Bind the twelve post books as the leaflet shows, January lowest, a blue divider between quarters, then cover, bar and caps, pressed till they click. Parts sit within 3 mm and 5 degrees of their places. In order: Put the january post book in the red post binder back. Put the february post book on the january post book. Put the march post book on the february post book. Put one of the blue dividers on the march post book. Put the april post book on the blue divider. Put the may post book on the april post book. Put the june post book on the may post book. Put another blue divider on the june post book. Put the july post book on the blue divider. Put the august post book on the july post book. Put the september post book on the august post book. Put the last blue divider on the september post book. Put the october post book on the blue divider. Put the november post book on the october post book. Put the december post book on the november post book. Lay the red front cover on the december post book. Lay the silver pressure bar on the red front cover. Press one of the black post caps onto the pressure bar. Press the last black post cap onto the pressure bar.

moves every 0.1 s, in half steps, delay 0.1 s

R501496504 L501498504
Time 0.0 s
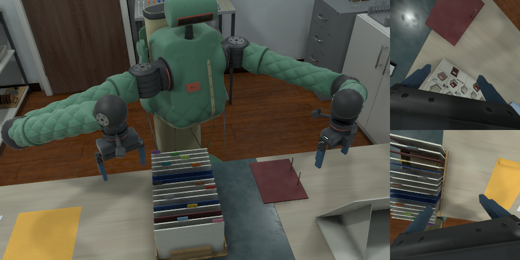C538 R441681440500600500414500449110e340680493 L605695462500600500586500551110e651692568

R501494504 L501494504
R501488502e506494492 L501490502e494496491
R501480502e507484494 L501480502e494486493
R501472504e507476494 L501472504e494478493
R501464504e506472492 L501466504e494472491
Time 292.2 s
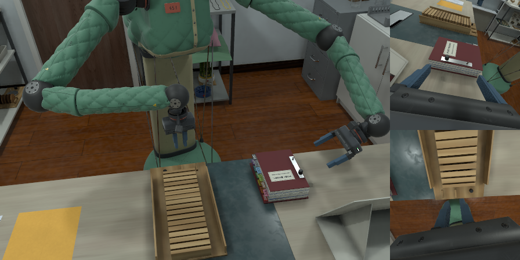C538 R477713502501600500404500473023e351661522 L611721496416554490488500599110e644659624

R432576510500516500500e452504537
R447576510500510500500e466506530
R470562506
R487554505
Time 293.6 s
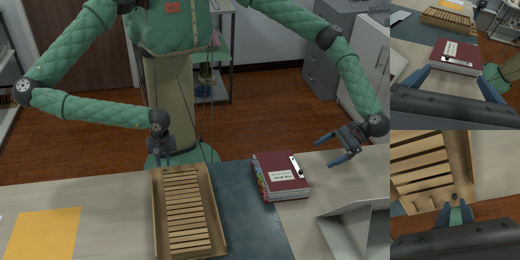C538 R461737505500600500401500485023e339663533 L611721495416554490488500599110e643659624

hold
hold
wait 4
R498508501
R496518501
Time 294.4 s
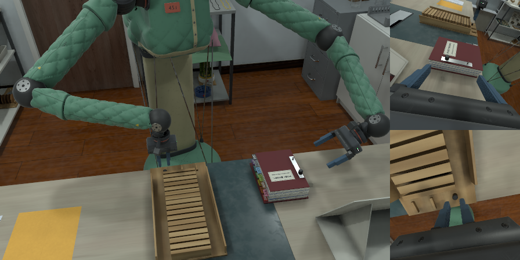C538 R461737505500600500401500485023e339664533 L611721495416554490488500599110e643659624

R496528501
R498532501
R501536502
R501532502
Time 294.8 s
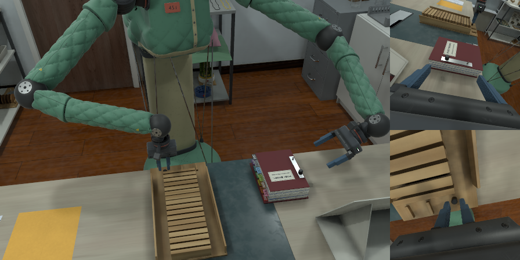C538 R461744504500600500401500486023e339666534 L611721495417554490488500599110e643659624

R501522502
R499512502
hold
hold
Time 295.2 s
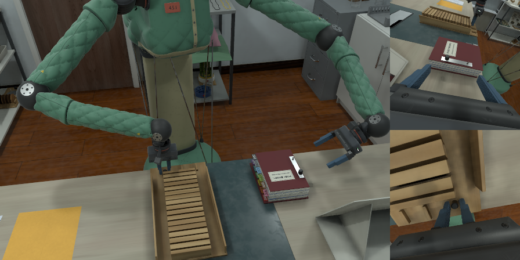C538 R461748505500600500401500485023e340668534 L611721495416554490488500599110e643659624

hold
R500498500500502500477
hold
hold
hold
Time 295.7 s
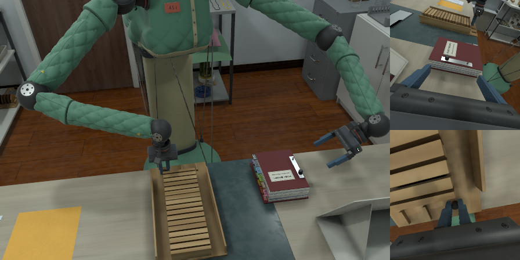C538 R461748504500600500401500486015e340668534 L611721495416554490488500599110e643659624

R499490502
R499480502
R499460502
R501438502e500478485
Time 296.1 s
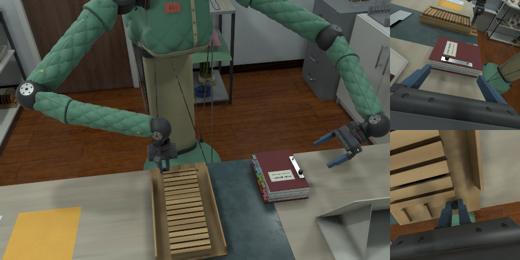C538 R461746505500600500401500486015e340667534 L610721495416554490488500599110e643659624

R506422500500498500500e505474480
R519420501e516482475
R537418501500496500500
R563418502500492500500
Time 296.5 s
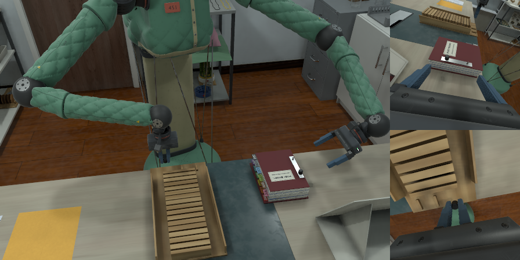C538 R463731505500600500401500485015e340662531 L610721495417554490488500599110e643659624

R581422501500486500500
R594426502500482500500
R598432503500478500500
R598440503500476500500
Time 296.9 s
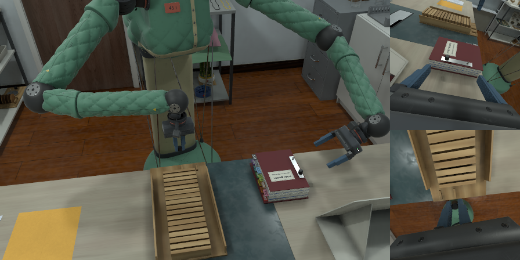C538 R480716505500600500403500475015e353663523 L611721495416554490488500599110e643659624

R602444502500472500500e610500446
R602448502500470500500e613494450
R606452503499466498500e616494455
R611458504499464498500e620494460
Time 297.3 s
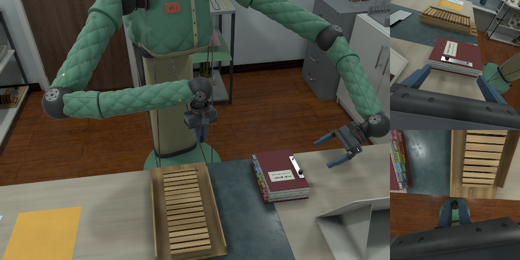C538 R501705505500600500410500456015e373663512 L611721495416554490488500599110e644659624

R610466502499464498500
R612470502500464500500
R610478502498464501500
R610482502498464499500
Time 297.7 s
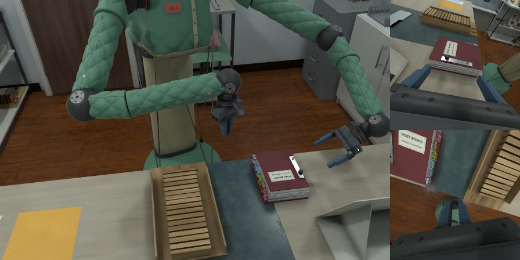C538 R525699505499600500424500435015e397661505 L611721495416554490488500599110e644659624

R615490503499464498500
R614498501499464498500
R610508502499466498500e616488501
R610514502499468498500e617486504
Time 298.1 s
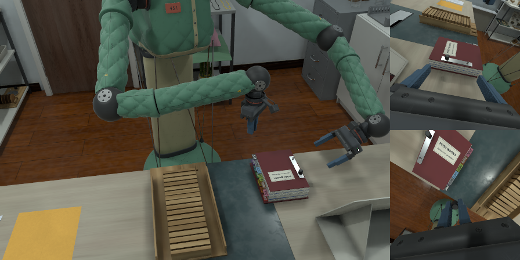C538 R549698505500600500444500417015e420659503 L611721495416554490488500599110e644659624

R608526503499472498500
R606536501498474499500
R598550501498478499500
R589562501499482498500
